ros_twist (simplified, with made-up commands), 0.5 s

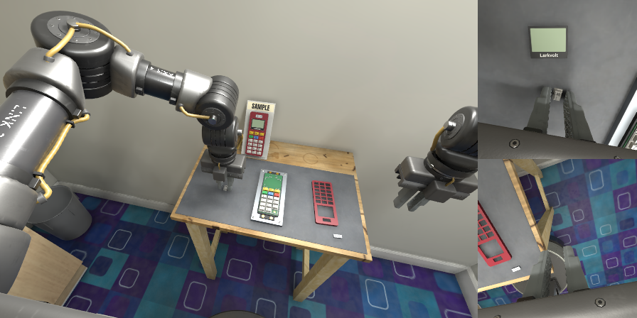R 447 -318 111, 0 0 -100, -13 -99 0, 18. L 494 115 18, 0 0 -100, -7 -100 0, 18. Base. Camera 129 13 541, 67 11 -73, 17 -99 0

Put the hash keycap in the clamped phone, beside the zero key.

right_twist: {linear: {x: 0.000, y: 0.000, z: 0.000}, angular: {x: 0.00, y: 0.00, z: 0.00}}
right_gripper: {position: 0.018}
left_twist: {linear: {x: 0.000, y: 0.000, z: -0.001}, angular: {x: 0.00, y: 0.00, z: 0.00}}
left_gripper: {position: 0.007}
cmd_vel: {linear: {x: 0.000, y: 0.000}, angular: {z: 0.000}}
